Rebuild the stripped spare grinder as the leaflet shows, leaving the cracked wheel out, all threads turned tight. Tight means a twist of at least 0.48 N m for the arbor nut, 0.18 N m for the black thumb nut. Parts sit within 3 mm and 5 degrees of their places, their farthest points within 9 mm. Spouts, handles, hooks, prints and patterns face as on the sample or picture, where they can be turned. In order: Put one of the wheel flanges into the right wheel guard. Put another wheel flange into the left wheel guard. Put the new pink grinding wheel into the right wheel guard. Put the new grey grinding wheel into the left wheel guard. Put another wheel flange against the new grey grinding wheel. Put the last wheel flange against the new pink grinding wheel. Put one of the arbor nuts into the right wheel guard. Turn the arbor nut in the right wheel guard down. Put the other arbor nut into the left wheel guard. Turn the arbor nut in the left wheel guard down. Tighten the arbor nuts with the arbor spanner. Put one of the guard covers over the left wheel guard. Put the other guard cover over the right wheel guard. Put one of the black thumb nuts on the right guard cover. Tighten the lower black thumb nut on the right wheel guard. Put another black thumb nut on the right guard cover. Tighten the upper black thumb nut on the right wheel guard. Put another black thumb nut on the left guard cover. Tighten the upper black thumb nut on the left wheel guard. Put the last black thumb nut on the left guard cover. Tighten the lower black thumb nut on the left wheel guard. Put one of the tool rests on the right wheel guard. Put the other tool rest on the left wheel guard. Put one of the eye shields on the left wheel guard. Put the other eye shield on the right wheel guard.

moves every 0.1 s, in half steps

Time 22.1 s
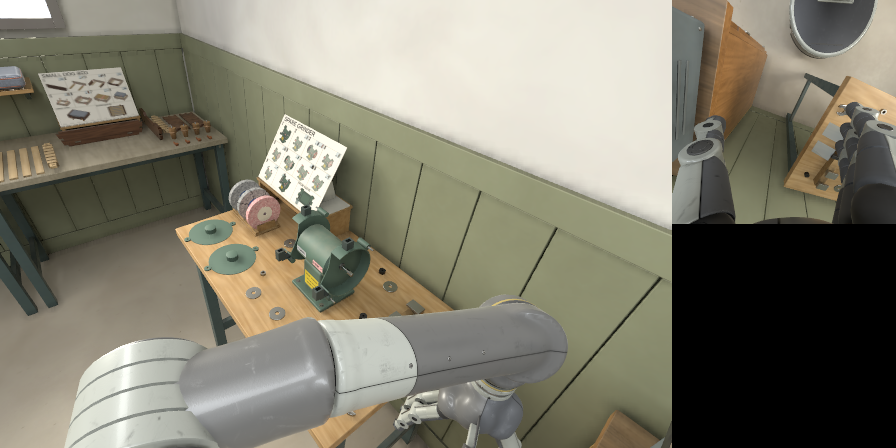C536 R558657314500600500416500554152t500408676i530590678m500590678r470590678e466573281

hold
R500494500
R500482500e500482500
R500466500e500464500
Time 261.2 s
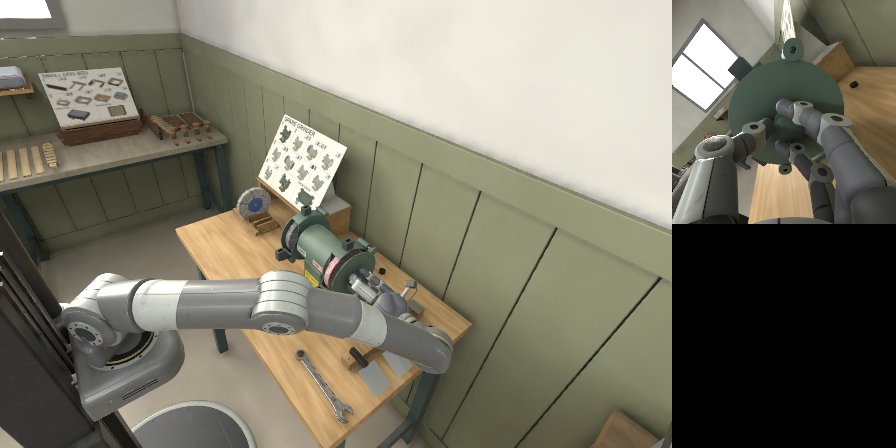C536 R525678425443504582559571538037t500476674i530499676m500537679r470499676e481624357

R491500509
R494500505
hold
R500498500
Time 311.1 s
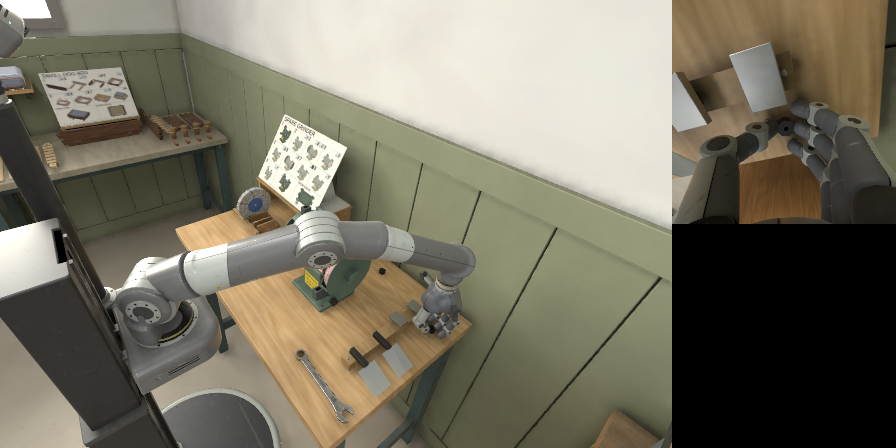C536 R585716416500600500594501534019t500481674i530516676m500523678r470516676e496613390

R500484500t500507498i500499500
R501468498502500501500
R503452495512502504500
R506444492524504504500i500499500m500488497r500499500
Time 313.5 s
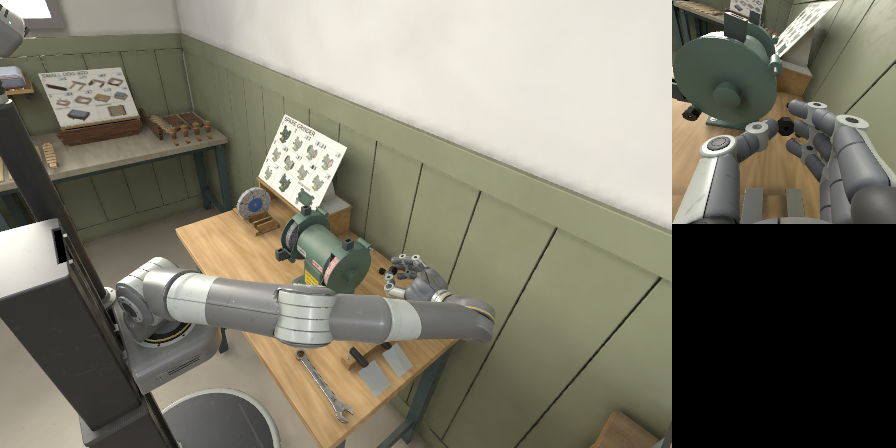C536 R551671430453527584579471554019t500481675i530514676m500523679r470514676e493622347

R462470520530480513500t500507498m500486495r500499500
R461468521528482515500
R462474520522484513500
R467478519518486510500
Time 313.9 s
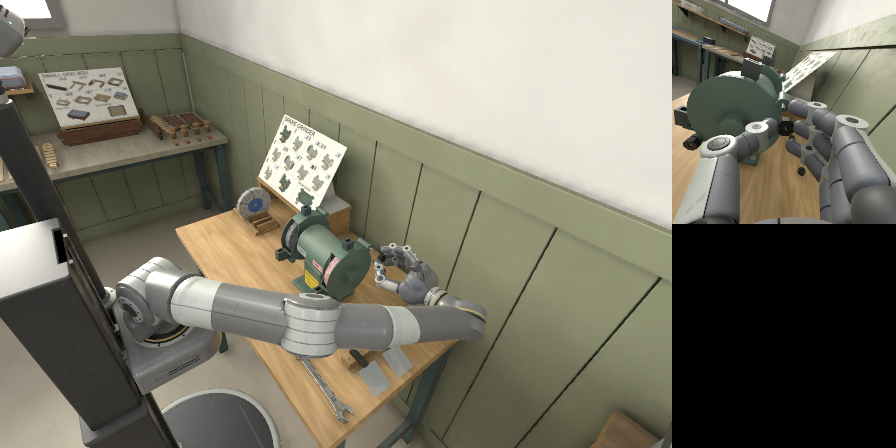C536 R542664434440506580575468558019t500480675i530514676m500522679r470514676e495629348

R482488512510492507500
R493498503
R498500499
hold
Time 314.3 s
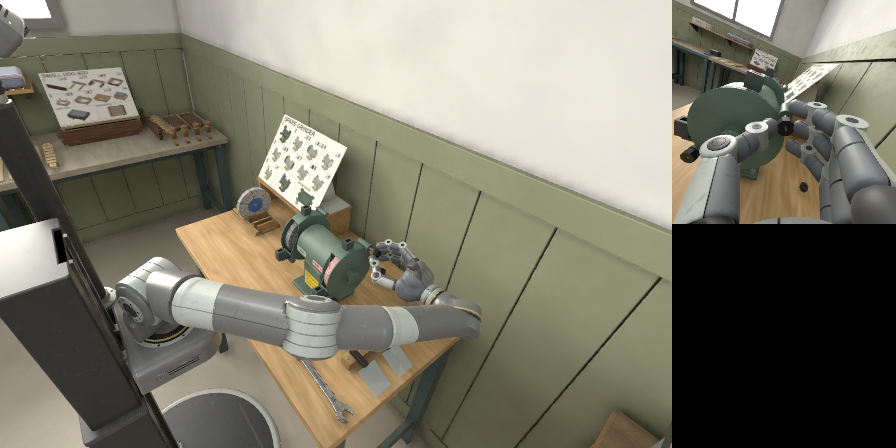C536 R540662435438500578574468559019t500480675i530514676m500522679r470514676e495631349

hold
hold
hold
R499498502
R499498504
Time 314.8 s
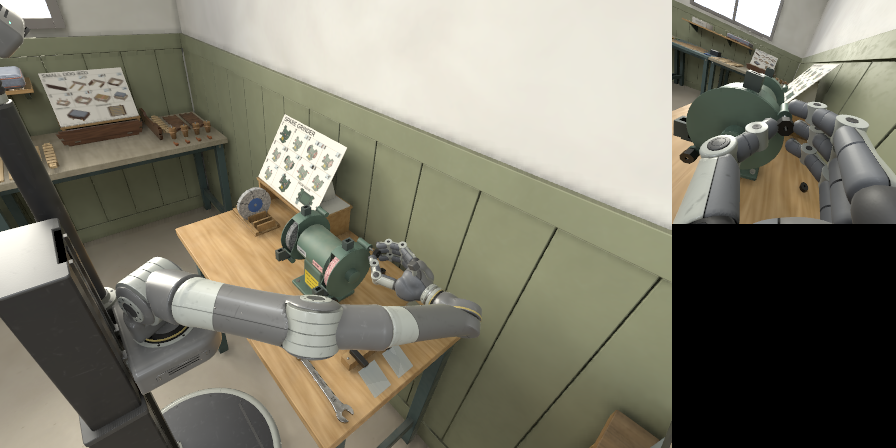C536 R540662436438500578574468559019t500480675i530514676m500522679r470514676e495631349

R498498506
R497500505
R495500504
R494500505
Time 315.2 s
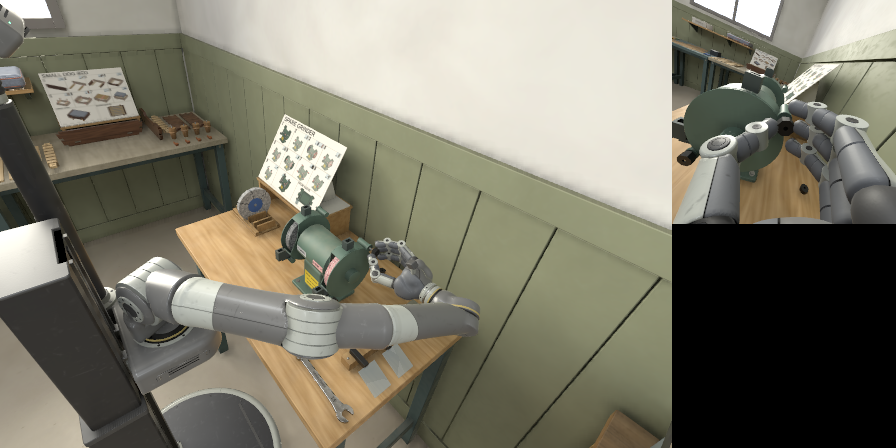C536 R539662437438500578574468559019t500480675i530514676m500522679r470514676e495630349

R495500507
R495500507
hold
hold
hold
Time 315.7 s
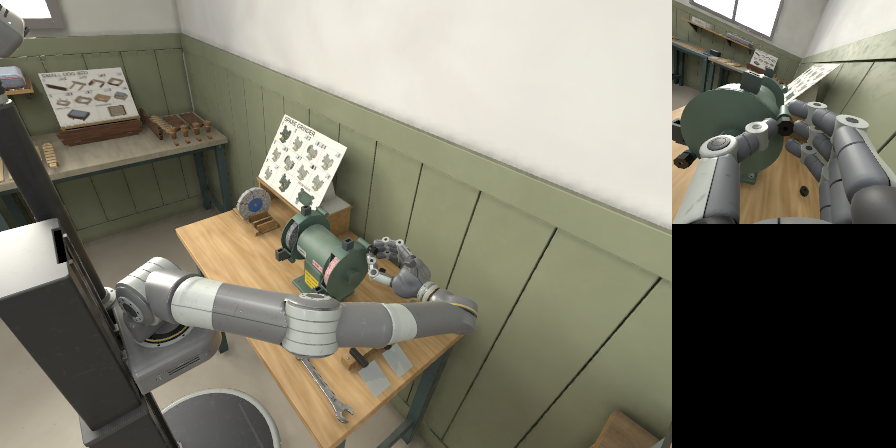C536 R538662438438500578574468559019t500480675i530514676m500522679r470514676e495629349

R498500503e499506494
R495500507e499504494
R495500507498500503500
R497500505493502510500
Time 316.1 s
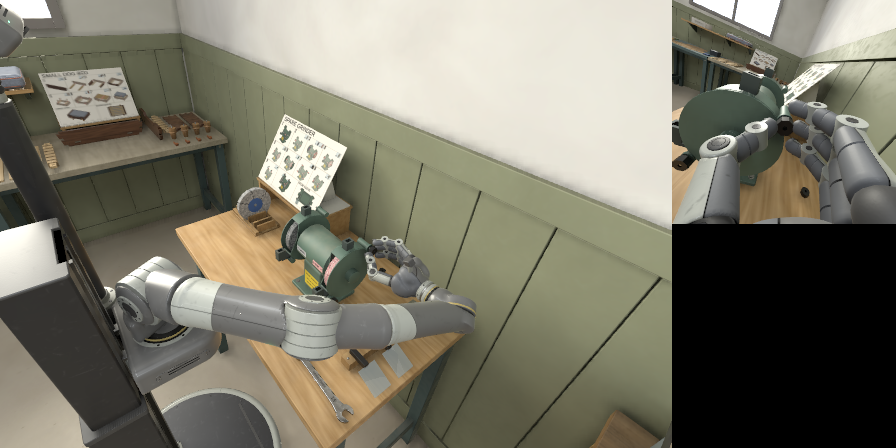C536 R538662439438500578574469559019t500479676i530514676m500521678r470514676e495630348

R498500503489502516500
R498500506484500523500
R498500506473498535500
R499500504463498545500
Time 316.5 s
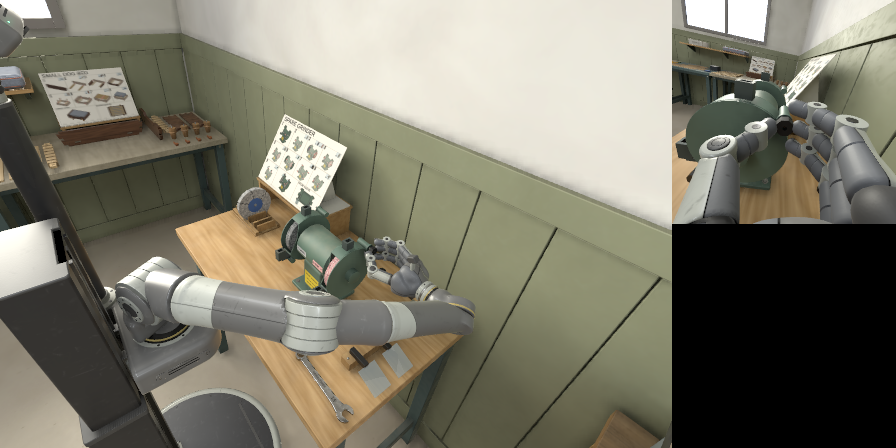C536 R538662439438499579578491562019t500479676i530514676m500521678r470514676e495627350

R498500506461500548500
R498500506462500547500
R498500503463500545500
R498500503467500543500
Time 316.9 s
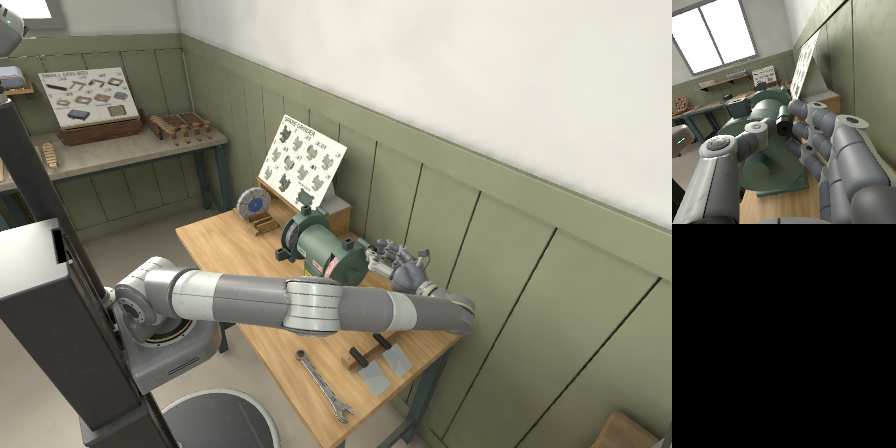C536 R538662439438500579573536558019t500479676i530514676m500521678r470514676e495622354

R499500504479500527500
hold
hold
R504500505502502501500t500507498m500491498
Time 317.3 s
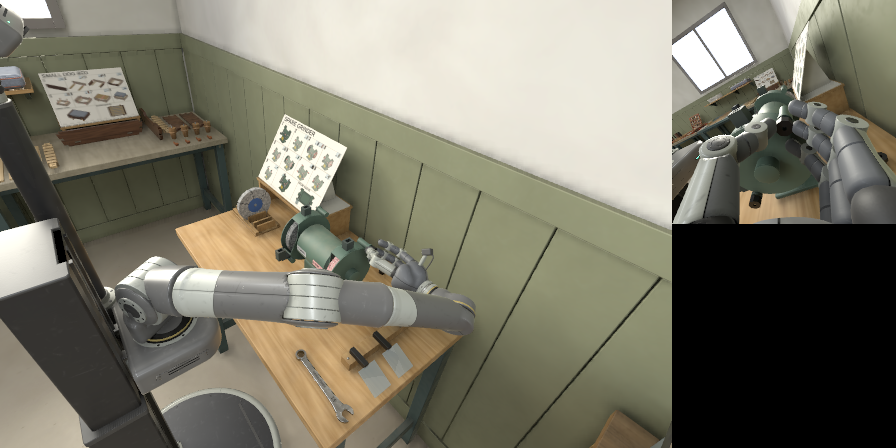C536 R538662439438500579568550553019t500479676i530514676m500521678r470514676e495621356

R511498505503504502500t500503499m500497499
R523486516507512505500t500500499i500501500m500501500r500501500
R530470523510518510500t500500499i500502500m500504500r500503500
R505468503515502510500t500499499i500504500m500506500r500504500
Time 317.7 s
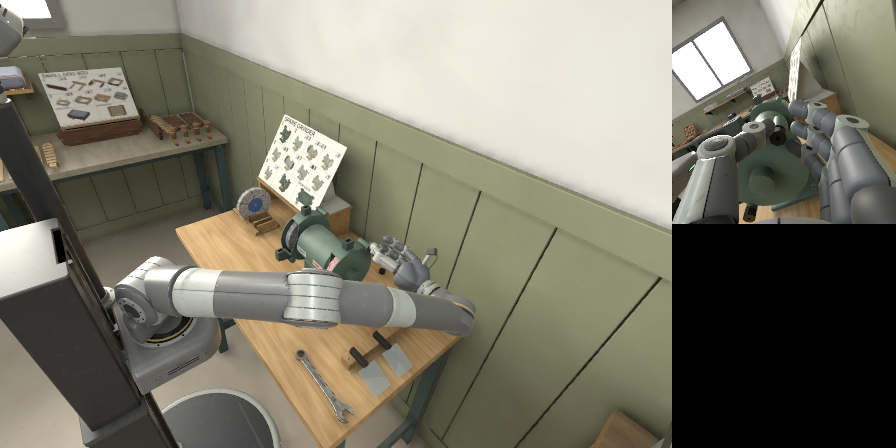C536 R542659442445494583570550551020t500476676i530515676m500520678r470514676e495621356

R473474479514484508500t500498500i500505500m500503500r500506500
R470504474500480497500i500505501m500501500r500504500
R473534483485484487500
R470546484479484485500r500492498
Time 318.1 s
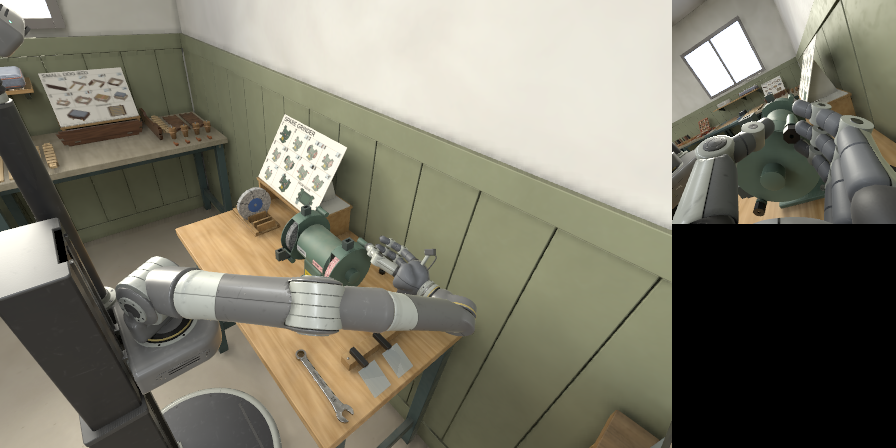C536 R537659437436495576565549558031t500475676i530520677m500529679r470524677e496623355

R471552482478482487500m500494499
R497542500483498486500m500490498
R519538521488516486500
R527496524501520498500i500494498m500498500
